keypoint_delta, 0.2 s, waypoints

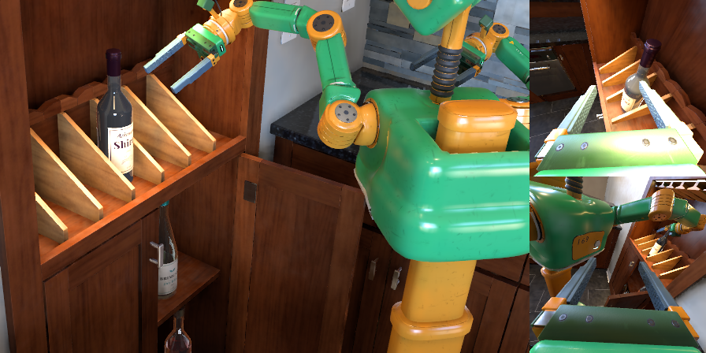R 410 605 1570, -74 22 -64, -67 -21 71, 80. L -160 611 1472, -67 47 -57, -69 -14 71, 80. Camera 1780, 4 49 87, 100 -8 0

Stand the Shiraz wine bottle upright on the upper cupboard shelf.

R500500500 L495513512490480509475469495
